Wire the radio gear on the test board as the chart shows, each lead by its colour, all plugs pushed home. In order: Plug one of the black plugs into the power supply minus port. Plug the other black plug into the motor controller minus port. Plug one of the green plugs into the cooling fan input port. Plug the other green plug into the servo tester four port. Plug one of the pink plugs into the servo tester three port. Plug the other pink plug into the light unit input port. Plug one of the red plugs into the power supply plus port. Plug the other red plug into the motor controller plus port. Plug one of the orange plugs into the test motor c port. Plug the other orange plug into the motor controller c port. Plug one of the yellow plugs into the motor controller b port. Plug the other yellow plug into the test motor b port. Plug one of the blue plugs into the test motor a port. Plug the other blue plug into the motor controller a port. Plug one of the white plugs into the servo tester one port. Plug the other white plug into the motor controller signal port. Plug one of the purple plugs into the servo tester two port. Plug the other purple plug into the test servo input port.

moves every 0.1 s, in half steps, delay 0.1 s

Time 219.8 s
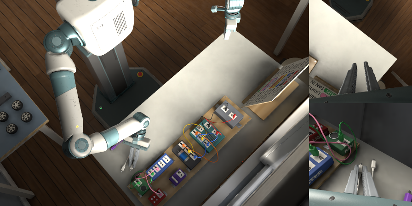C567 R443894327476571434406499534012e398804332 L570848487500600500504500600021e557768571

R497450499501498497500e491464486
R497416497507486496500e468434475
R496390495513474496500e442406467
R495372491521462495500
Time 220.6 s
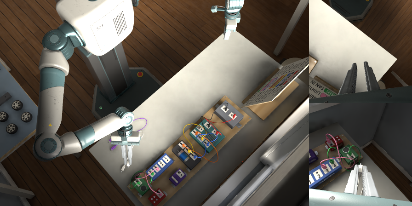C567 R442863325499582443400500503012e377780325 L570847487500600500504500600021e557768571

R494362483530448502500
R495362485529448505500
R496362487528446507500e413426525
R496360489528446509500e438432523
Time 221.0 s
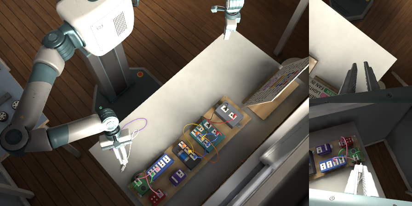C567 R442839322512591460404500472012e355763327 L570847487500600500504500600021e557769571

R499360490527446512500e464436518
R497360492526446514500
R498358494525446517500
R497358497525446519500
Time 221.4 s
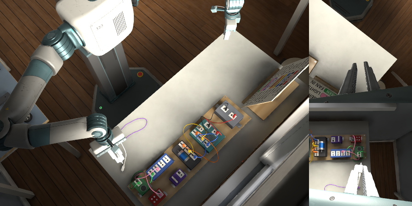C567 R441816320514597479417500444012e346752330 L570848487500600500504500600021e557768571

R497358499524444521500
R496358501521444525500e563432500
R500358506517446524500e575426502
R513356527511452520500e578422507
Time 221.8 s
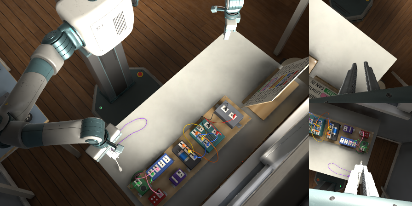C567 R441792319506600496440501420012e352742331 L570847487500600500504500600021e557768571

R530358551506460513500e577412516
R540376569503464508500e572408524
R545402576502466506500e563412530
R543442576502466506500e554428528
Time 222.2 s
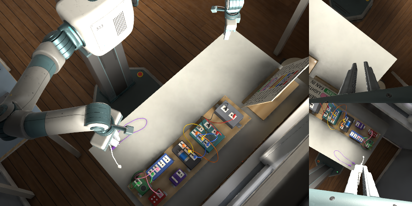C567 R446769327499600500461500408012e364727333 L570847487500600500504500600021e557768571

R546472580501468504500e556448521
R558492597501468504500e567460517
R571498615501468504500e584464518
R580500631501466504500e600464521
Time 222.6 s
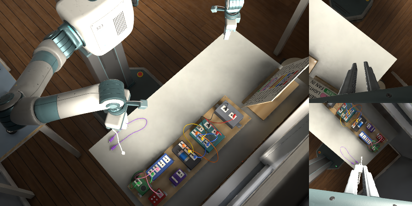C567 R455764342496600500480499402012e374717337 L570847487500600500504500600021e557768571

R583498639501466504500e608466527
R584498643501466504500e615468533
R581498641501468504500e619470540
R581500639501468504500e622472550
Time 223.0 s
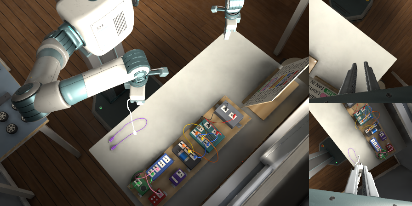C567 R470764366493600499500499400012e391710342 L570848487500600500504500600021e557768571

R581500639503468503500e624476555
R581498639501466504500e625478563
R579498640501466502500e625482572
R579498640499466503500e624486581
